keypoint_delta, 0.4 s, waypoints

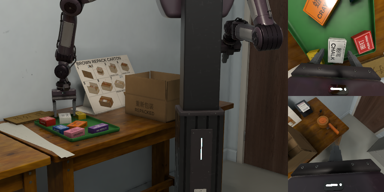R 398 236 1945, -4 79 62, 99 -6 13, 0. L -380 479 1828, 1 100 0, -97 1 -26, 77. Base. Camera 520, 0 21 98, 100 0 0

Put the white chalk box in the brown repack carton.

R500500500 L500515499500499501500500501 B500500500
